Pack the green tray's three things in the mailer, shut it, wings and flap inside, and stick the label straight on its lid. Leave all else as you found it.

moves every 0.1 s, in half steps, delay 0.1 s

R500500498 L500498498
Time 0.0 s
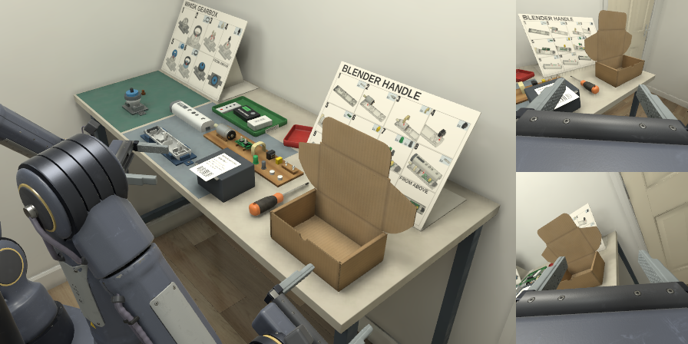C534 R526642375567507574566540437110e448576356 L439651484600507494494506400110e352586448

R500494498e500496500 L500494498
R500482498e500484500 L500482498e500484500
R498468498e500468500 L500468498e500468500
R498456498e494460502 L498454498e500458498
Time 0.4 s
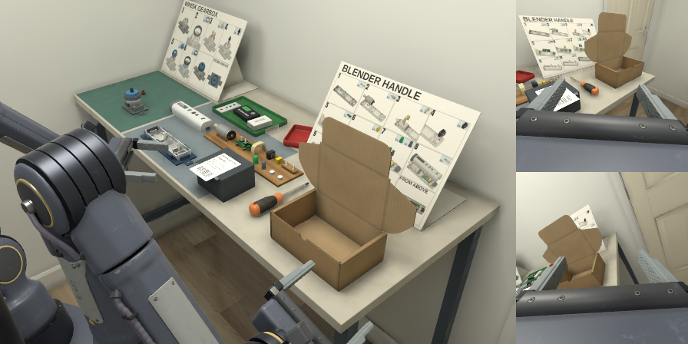C534 R526638375567507574566540437110e447572357 L439648484600507494494506400110e352583448

R498444498e484458507 L498444498e498454492
R500448498e488458505 L500448498e498454494
R500458500e500458500 L500458500e500458500
R500460500e504458500 L500458500e500460502
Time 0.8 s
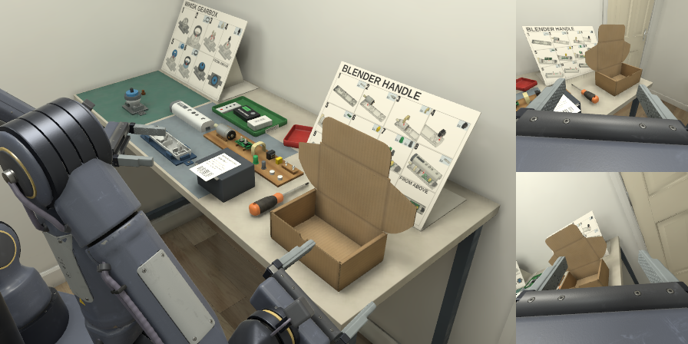C534 R526627375567507574566540437110e445563358 L439637484600507494494505400110e351573447

R500460498e504458500 L500458498e500460502
R500458498e500460500 L498458498e500458500
R500458498e502458498 L500460498e500460502
R498468498e514458493 L500470498e503462510
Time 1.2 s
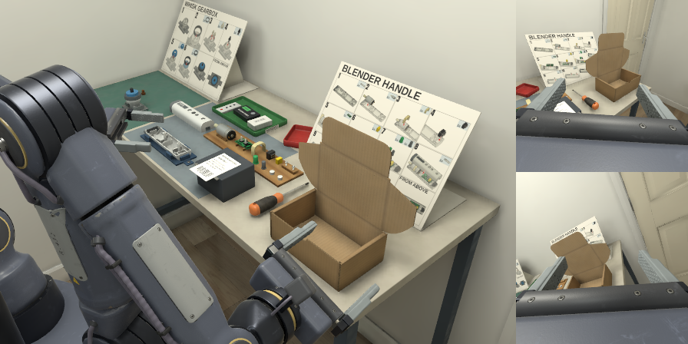C534 R526618375567507574566540437110e445554358 L439628484600507494494506400110e351564447

R498484498e518470491 L500484498e505476510
R500498498
hold
hold
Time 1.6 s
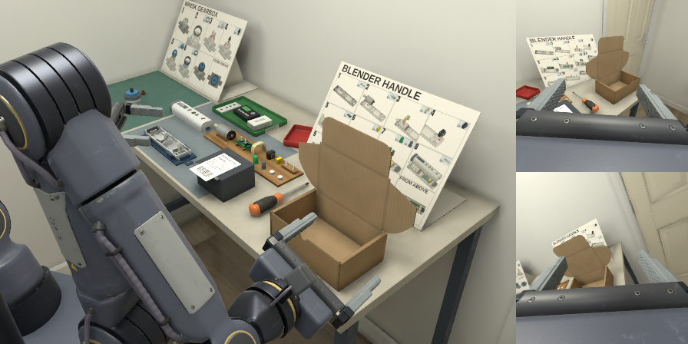C534 R526617375567507574566540437110e448550356 L439626484600507494494505400110e352561448

hold
hold
B502502499
B506507498
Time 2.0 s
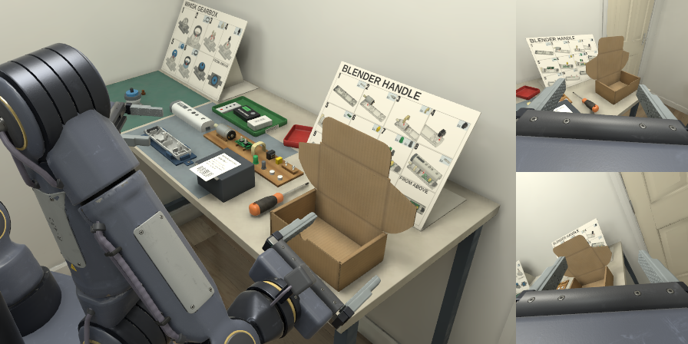C534 R526617375567507574566540437110e448550357 L439626484600507494493506400110e352561449

B511514496
B515520494
B520526491
B525531490
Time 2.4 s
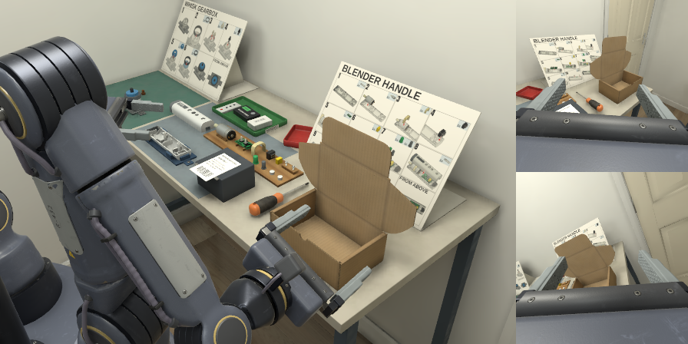C534 R523617382568507573565540435110e444550365 L438626493599507492492506400110e350561459

B529537489
B532541487
B535545485
B538547485
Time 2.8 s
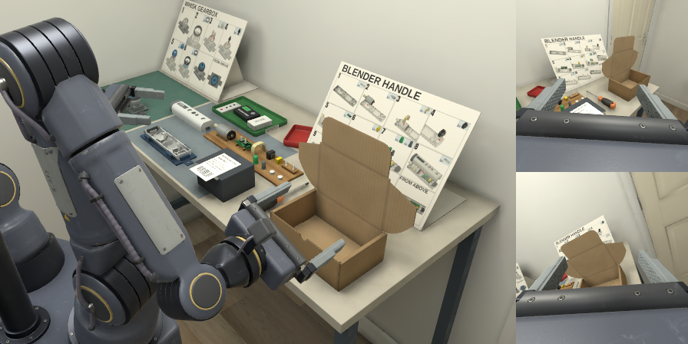C534 R516617398571507570563540433110e436550384 L435626512599507488488505401110e346561482

B542552484
B543554483
B544555482
B544555482
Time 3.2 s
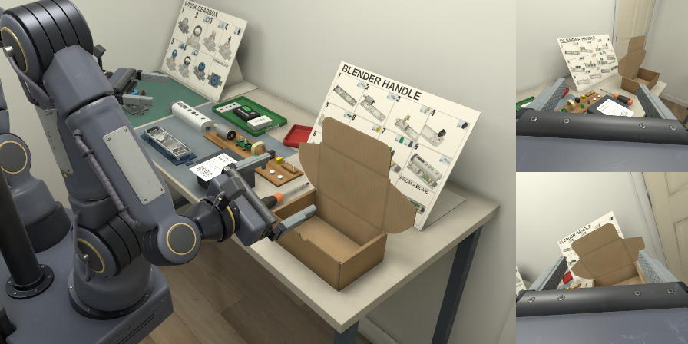C534 R507617421574507567559540430110e427550411 L433626539598507483483505402110e342561513

B544556482
B545556482
B544554483
B542553483
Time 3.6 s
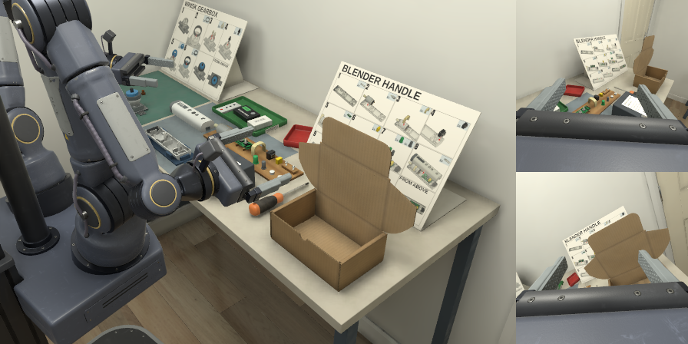C534 R500617444578507563555540427110e419550438 L432626566597507478478505403110e339561544

L500498496 B540551484
B537546485
B534543486
B530539488
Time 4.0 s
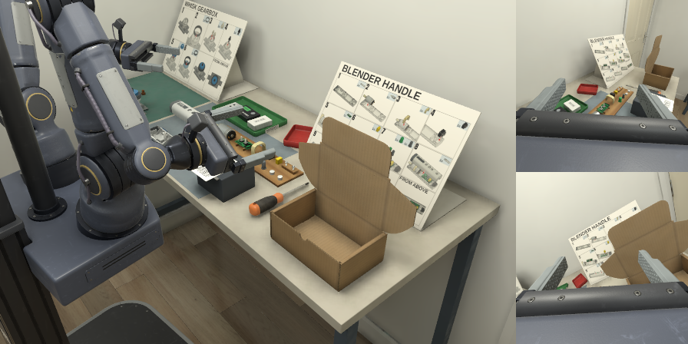C534 R494617464581507559552540424110e414550462 L432626589596507474473505404110e339561572

B527534489
B522527491
B518522493
B513517495
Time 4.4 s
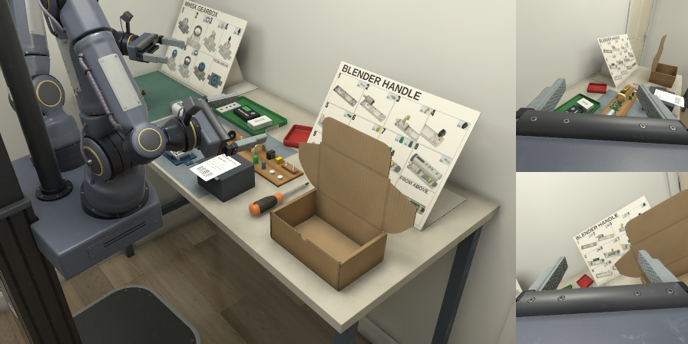C534 R492617477582507557550540423110e411550477 L432626603595507471470505405110e339561589

B509511497
B504505498
hold
hold
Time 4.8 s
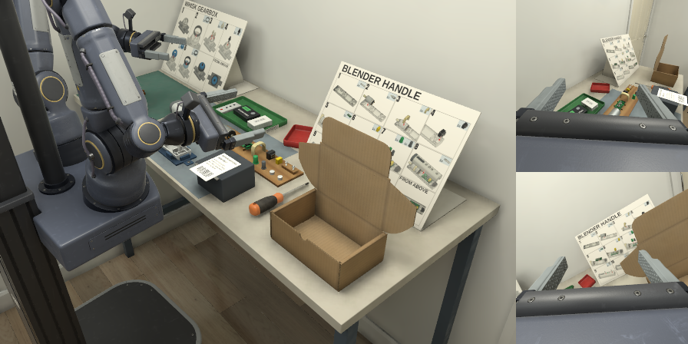C534 R491617480583507556549540422110e410550481 L433626607595507470470505405110e339561593

hold
hold
hold
hold
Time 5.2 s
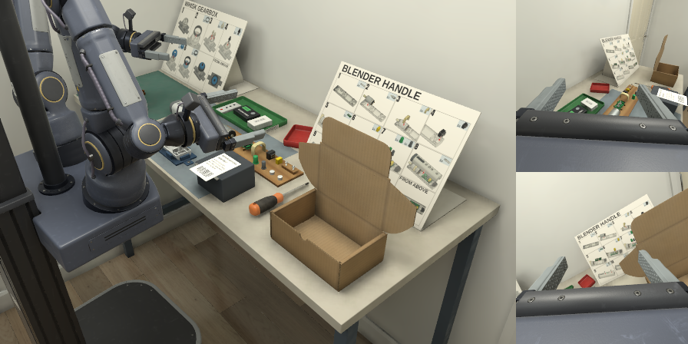C534 R491617479583507556549540423110e410550480 L433626606595507470470505405110e339561593

R501508520494494502462
R503516546486486505500
R502522568480478505500
R501530582476474507500
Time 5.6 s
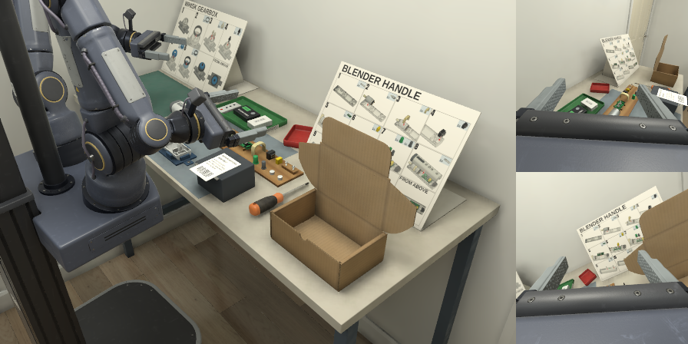C534 R492620489576515563556534424094e407550481 L433626606595507470470506405110e339561593

R499534586474472507500
R497534588474470505500
R495536590476470503500e507500482
R493538593476470501500e519498477
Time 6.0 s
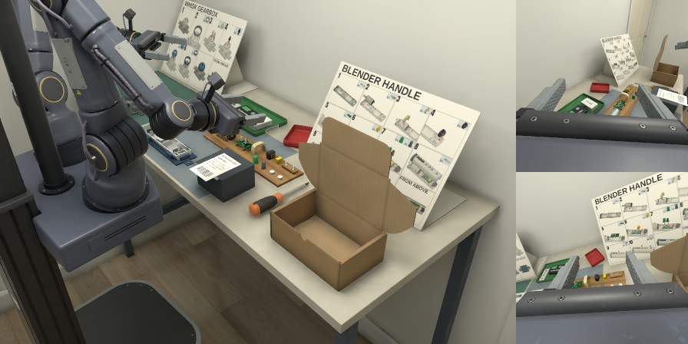C534 R491628508561530573570523433072e406551477 L433626606595507470470506405110e339561593

R493536591476470501500
R491536593476468501500
R489538593478468499500
R489540595480466497500
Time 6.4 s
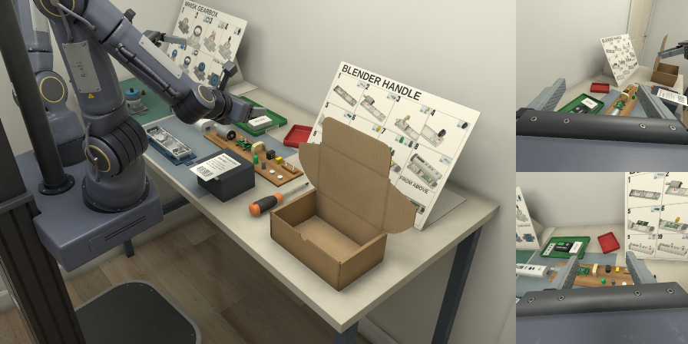C534 R490636529543544579584512447072e415551469 L433626606595507470470505405110e339561593

R491540595482466497500
R491538595482466497500
R491538597482464497500
R493534595484464495500
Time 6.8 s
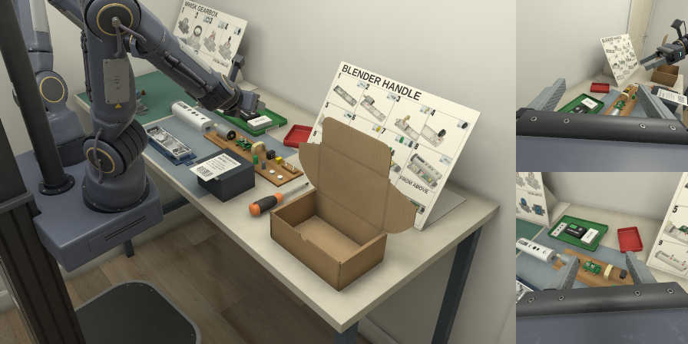C534 R488645550523555581595504470072e442557457 L433626606595507470470506405110e339561593

R495532590488466495500
R495532588490468495500
R495534592488466495500
R495534592488464495500
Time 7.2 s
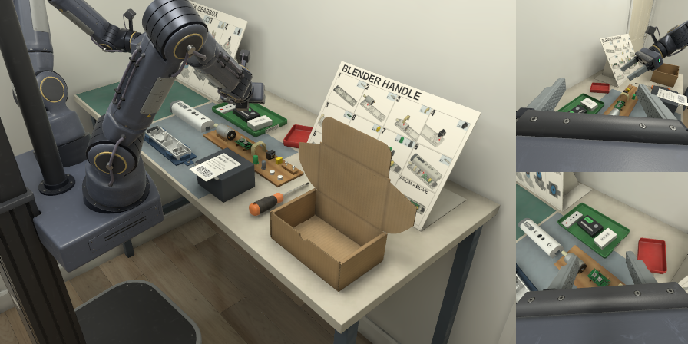C534 R487652569505561579600498494072e464566466 L433626606595507470470506405110e339561592

R495534594488462497500
R495536594488462497500
R495534592488464497500
R495534594486464497500
